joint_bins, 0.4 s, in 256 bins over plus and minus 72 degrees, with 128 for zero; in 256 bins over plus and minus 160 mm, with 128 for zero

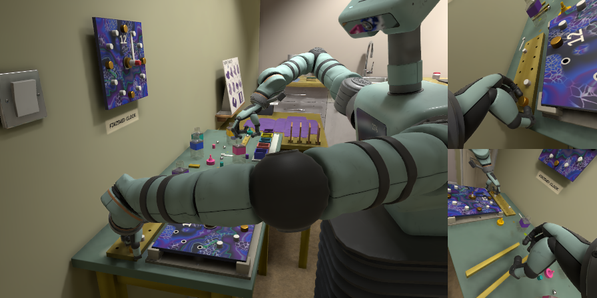R joints 110 103 -94 140 -110 49 -137, 417 -208 138, -7 25 -97, 96 29 0, 16, tips 13 19 90, 14 60 91, 5 36 62. L joints 93 55 -94 69 135 -44 -24, 651 182 2, 0 0 -100, -60 80 0, 14, tips 15 -20 91, 14 -58 92, 5 -36 62. Torso joints 187. Base. Camera 399 702 430, 9 -94 -34, -100 -10 -1

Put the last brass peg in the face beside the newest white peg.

128 128 128 128 128 128 128 51 128 128 128 128 128 128 128 128 128 128 128 128 128 128 128 128 21 128 124 127 128 133 128 128 128 128 128 128 128 128
